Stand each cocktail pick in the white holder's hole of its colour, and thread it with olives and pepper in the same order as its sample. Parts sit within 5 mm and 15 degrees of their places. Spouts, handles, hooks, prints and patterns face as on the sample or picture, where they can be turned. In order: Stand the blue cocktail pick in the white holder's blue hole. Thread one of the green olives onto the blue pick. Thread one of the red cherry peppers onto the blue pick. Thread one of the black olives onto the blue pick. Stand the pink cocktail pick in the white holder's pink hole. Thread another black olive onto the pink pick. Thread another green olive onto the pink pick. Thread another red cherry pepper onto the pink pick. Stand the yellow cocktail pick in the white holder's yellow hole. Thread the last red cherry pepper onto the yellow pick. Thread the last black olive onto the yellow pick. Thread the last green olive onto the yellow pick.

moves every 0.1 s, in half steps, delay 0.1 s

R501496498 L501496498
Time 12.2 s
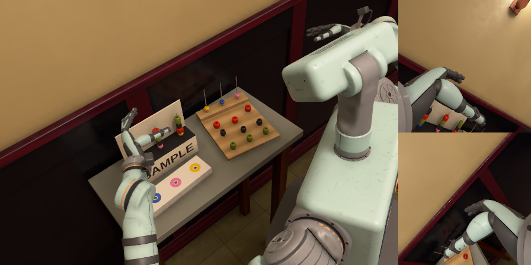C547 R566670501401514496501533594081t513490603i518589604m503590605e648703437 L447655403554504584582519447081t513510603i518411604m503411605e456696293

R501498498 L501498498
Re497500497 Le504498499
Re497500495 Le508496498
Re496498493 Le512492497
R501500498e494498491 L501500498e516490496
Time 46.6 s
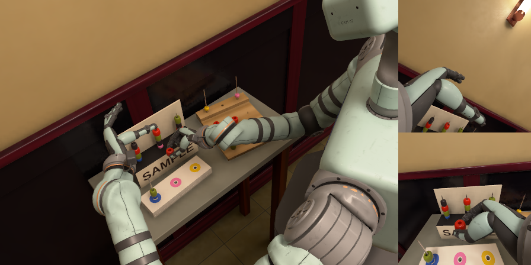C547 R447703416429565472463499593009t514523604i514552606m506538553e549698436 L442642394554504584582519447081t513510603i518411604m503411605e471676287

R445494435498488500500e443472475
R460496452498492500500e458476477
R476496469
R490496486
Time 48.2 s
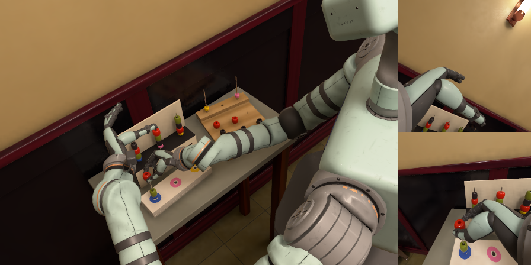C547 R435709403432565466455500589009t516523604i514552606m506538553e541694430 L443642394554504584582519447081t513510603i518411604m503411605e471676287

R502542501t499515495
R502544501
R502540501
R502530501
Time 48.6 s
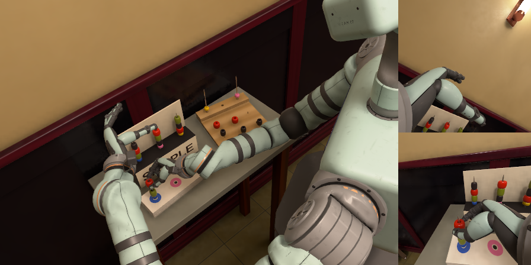C547 R435718403432564466455500589009t517523604i514552606m506538553e542695430 L443642394554504584582519447081t513510603i518411604m503411605e471676287

R502520500
R502510500t498515496
hold
hold
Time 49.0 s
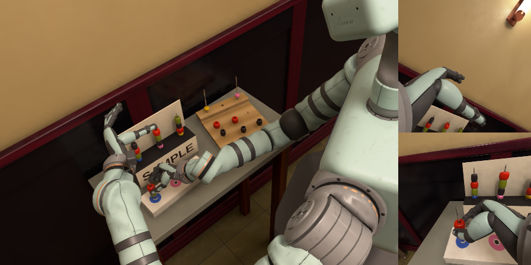C547 R435722403432564466455500589009t516523604i514552606m506538553e542695430 L443642394554504584582519447081t513510603i518411604m503411605e471676287

R502498501t499508498i500492497
R502494501t501500500i500500501
Rt501499500i500501500
Rt501499500i501501500
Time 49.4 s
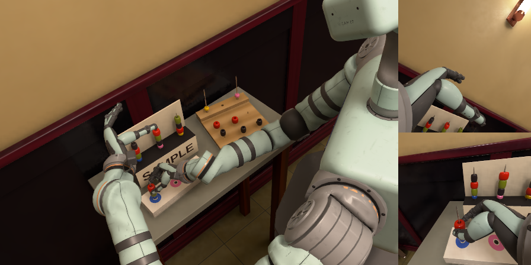C547 R435721403432565466455500589011t516522604i514554606m506538553e542695430 L442642394554504584582519447081t513510603i518411604m503411605e471676287

Rt500498500i500501499
Rt500498500i500502500
Rt499491499i500511499m500499503
Rt498492500i499510500m500499506
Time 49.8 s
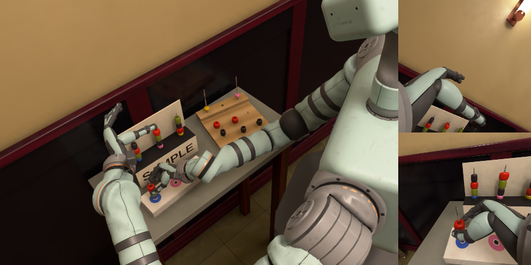C547 R435721403432565466455500589014t516520605i514555606m506538553e542695430 L443642394554504584582519447081t513510603i518411604m503411605e471676287

Rt497495500i499507499m500498506
Rt498500500i499502500m500500505
R514496507m499500504
R528494514
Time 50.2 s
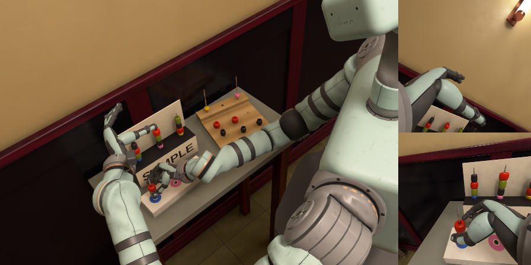C547 R435721403432565466455500589024t514514604i513564605m506536560e543696430 L442642394554504584582519447081t513510603i518411604m503411605e471676287

R548490528500502500500t499501500e540518530
R567488541500506500500e555524534
R578488549500510500500e567526529
R581492555501512498500e572526524
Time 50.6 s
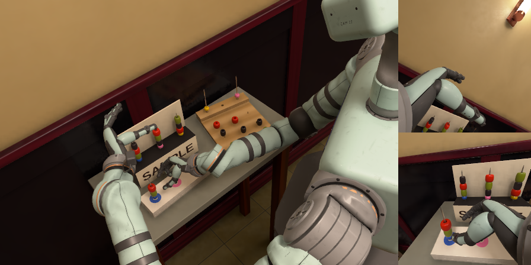C547 R447720410431565468458500591023t513515604i513564606m505536562e555701437 L442642394554504584582519447081t513510603i518411604m503411605e471676287

R581496557501514498500e573524520
R580500559501518498500e574520515
R580502559501520498500e573516511
R580504561501520498500e574512509
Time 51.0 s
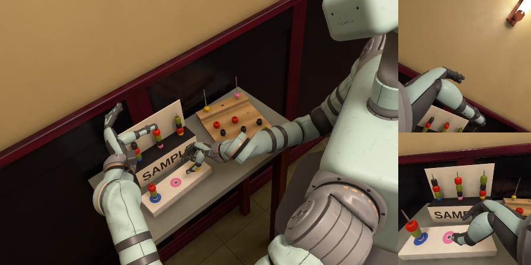C547 R464719423429566476469500595022t513515604i513564606m505536562e572705441 L443642394554504584582519447081t513510603i518411604m503411605e471676287

R578504561501520498500e574508507
R578506561500520498500e571504506
R578508561500520498500e572500508
R578508561501520498500e569498506
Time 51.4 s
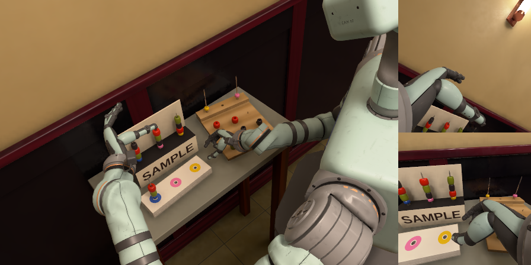C547 R481721436427568487483501599022t513515604i513564606m505536562e588706443 L443642394554504584582519447081t513510603i518411604m503411605e471676287

R576508562501520496500e567492507
R576510562501520496500e568488508
R577510564501518498500e569482512
R575510564501516498500e569480514
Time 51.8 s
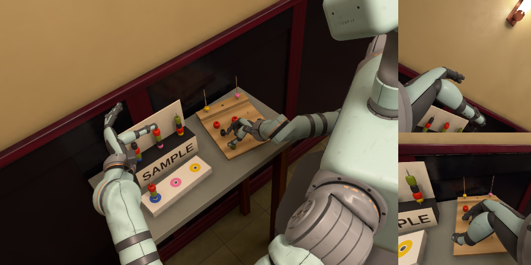C547 R498724451428569498497501600022t513515604i513564606m505536562e604704445 L443642394554504584582519447081t513510603i518411604m503411605e471676287

R570510559501514498500e564478509
R562512555502510500500e558482494
R543514541502506500500e541488492
R523512525e521490501
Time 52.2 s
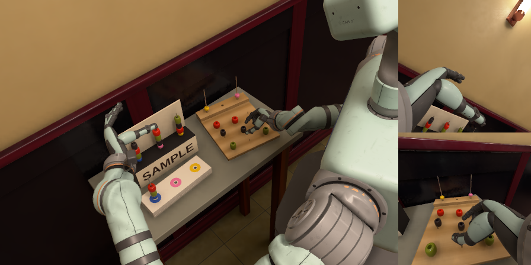C547 R512727463429570504506500600022t513515604i513564606m505536562e617699445 L443642394554504584582519447081t513510603i518411604m503411605e471676287

R510506514500502500500
hold
hold
hold
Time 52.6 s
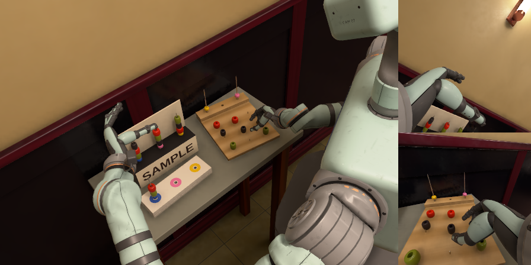C547 R514728466429570505507500600022t513515604i513564606m505536562e618699446 L443642394554504584582519447081t513510603i518411604m503411605e471676287

hold
hold
R494506501
R484514504
R479520505
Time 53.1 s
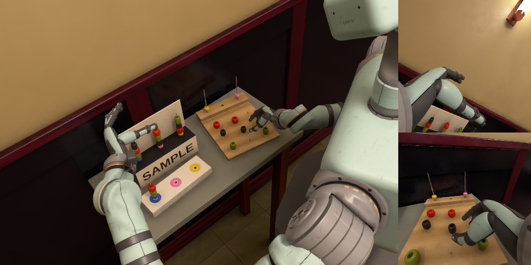C547 R512730467429570505507500600022t513515604i513564606m505536562e616699446 L443642394554504584582519447081t513510603i518411604m503411605e471676287

R474524504
R480520503
R488510501
R496504499
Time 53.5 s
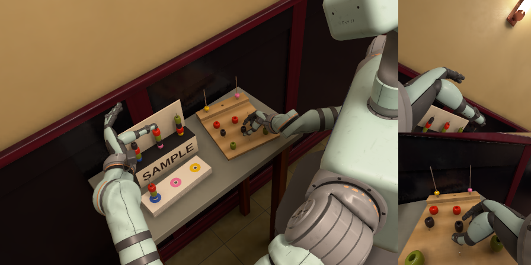C547 R507735467429570505507500600022t513515604i513564606m505536562e611701446 L443642394554504584582519447081t513510603i518411604m503411605e471676287

R500500500
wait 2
Rt500502500i500497500
Rt500504500i500495500
Rt500504500i500494500
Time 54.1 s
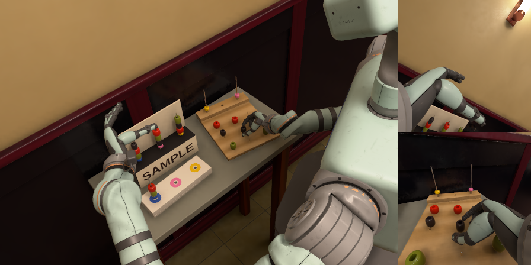C547 R507735467429570505507500600020t513517604i513562606m505536562e611701446 L443642394554504584582519447081t513510603i518411604m503411605e471676287

Rt500504500i500494500
Rt500504500i500494500
Ri500494500
Rt500504500i500494500
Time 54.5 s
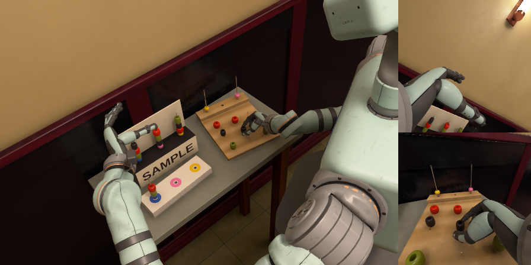C547 R507735467429570505507500600012t513521604i513555606m505536562e611701446 L443642394554504584582519447081t513510603i518411604m503411605e471676287

Rt500504500i500494500
Rt500504500i500494500
Rt500502500i500495499
Rt500508498i501491496m500500499
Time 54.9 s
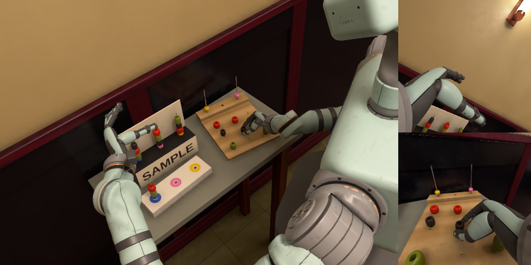C547 R507735467429570505507500600009t513522605i513551606m505536562e611701446 L443642394554504584582519447081t513510603i518411604m503411605e471676287

Rt501514496i502486494m501500497
R502494500t501515495e498498507
R502482500t502516495i503486495m500500497e500498508
R499468496m500500497e497500505
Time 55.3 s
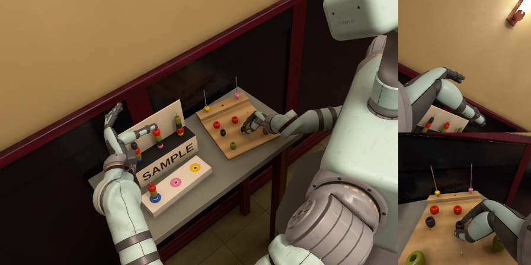C547 R507734467429570505507500600006t512524604i513549605m506536559e611701447 L443642394554504584582519447081t513510603i518411604m503411605e471676287

R486452485500498500500t502514496
R468440471500494500500m500500497
R452442456500490500500
R437448443500488500500e433518487
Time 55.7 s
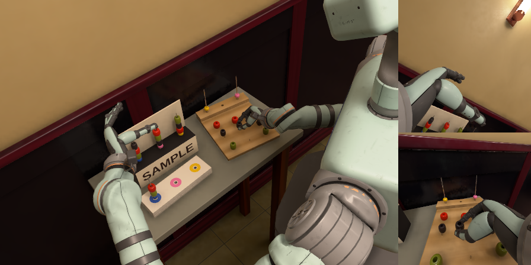C547 R501723461429570502503500600006t512525604i515549605m505536556e604704445 L443642394554504584582519447081t513510603i518411604m503411605e471676287

R431456436500486500500t503514496m500500498e425516489
R431462436500484500500e425512487
R431464436500482502500e424510485
R429464435500480502500t504514496m500501499e423504488
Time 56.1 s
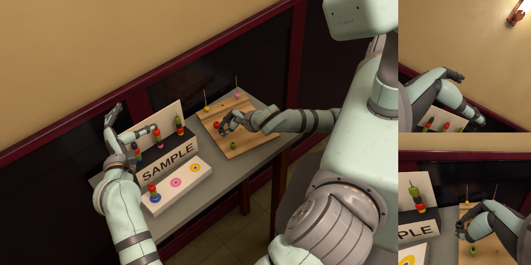C547 R484714447429570494491500600005t512525604i515550605m505536554e587707441 L442642394554504584582519447081t513510603i518411604m503411605e471676287

R429468435500480500500e423498488
R429468435500480500500e423492488
R428470433498478500500e423488488
R428472433498478500500e420480503
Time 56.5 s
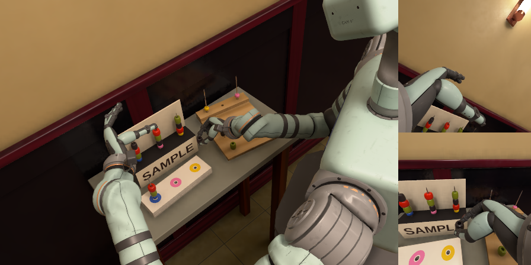C547 R468708432431571483476500597006t513525604i515550605m505537553e569706438 L443642394554504584582519447081t513510603i518411604m503411605e471676287

R427474435500480502500e418472511
R427476435500482502500e419470499
R427478435498484500500e424470485
R429482435498484500500e427466478
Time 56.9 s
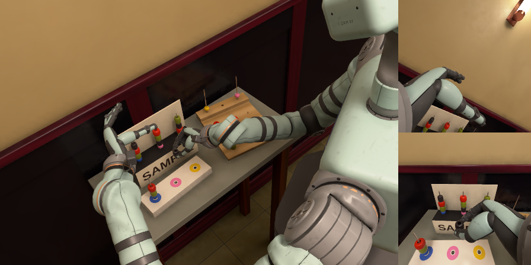C547 R451703417434571474463500593006t513525604i515550605m505537553e551699437 L442642394554504584582519447081t513510603i518411604m503411605e471676287

R431486436500486500500e432466475
R437490443498490500500e438466474
R455494457498494500500t504514496e456472478
R473496474
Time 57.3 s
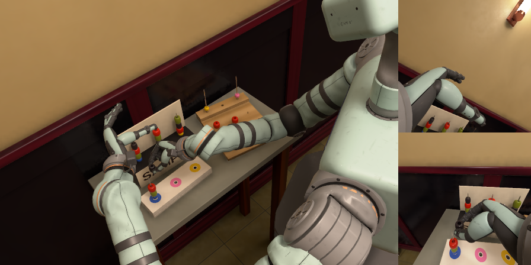C547 R437702404437571469455500590006t513525604i515550605m505537553e538692431 L442642394554504584582519447081t513510603i518411604m503411605e471676287

R489498488
hold
hold
hold
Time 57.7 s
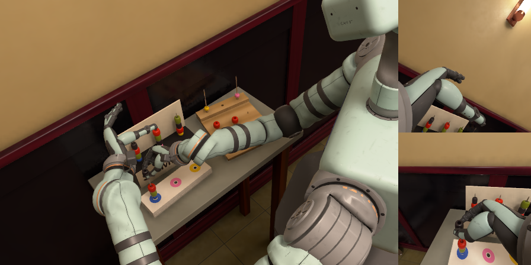C547 R435702402437571468455500589006t515525604i515550606m505537553e537691430 L443642394554504584582519447081t513510603i518411604m503411605e471676287

hold
hold
R503504503
R501512506
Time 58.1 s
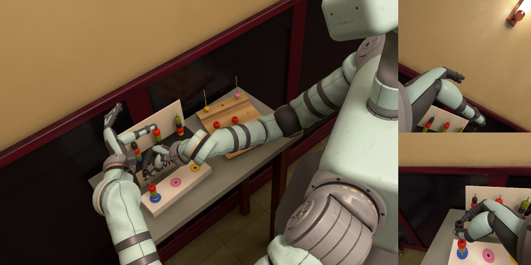C547 R435702402437571468455500589006t515525604i515550606m505537553e537691430 L442642394554504584582519447081t513510603i518411604m503411605e471676287

R501516506
R503518503
R504524501
R504530501
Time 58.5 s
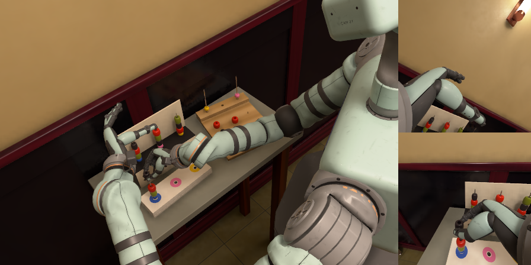C547 R435707403437571468455500589006t515525604i515550606m505537553e538692430 L443642394554504584582519447081t513510603i518411604m503411605e471676287

R504536501
R502538501e502500508
R502528501
R500518502
